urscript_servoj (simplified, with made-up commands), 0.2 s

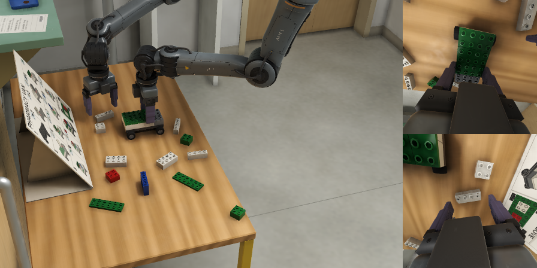R joints 38 3 -30 40 -52 -64 -35, 553 -110 46, 0 0 -100, 95 30 0, 85. L joints 8 -6 -34 79 7 -88 27, 418 -7 64, 1 -1 -100, 0 -100 1, 63. Torso joints 518. Base. Camera 751 1492 1183, -26 -74 -62, -95 31 3
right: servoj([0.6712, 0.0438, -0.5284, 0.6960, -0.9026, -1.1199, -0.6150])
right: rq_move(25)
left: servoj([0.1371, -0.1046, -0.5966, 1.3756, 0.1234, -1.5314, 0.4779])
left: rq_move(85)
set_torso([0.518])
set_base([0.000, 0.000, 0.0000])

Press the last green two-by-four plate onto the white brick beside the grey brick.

right: servoj([0.6712, 0.0416, -0.5404, 0.6802, -0.8826, -1.1043, -0.6274])
left: servoj([0.1384, -0.1013, -0.6041, 1.3633, 0.1267, -1.5333, 0.4818])
left: rq_move(119)
set_torso([0.516])
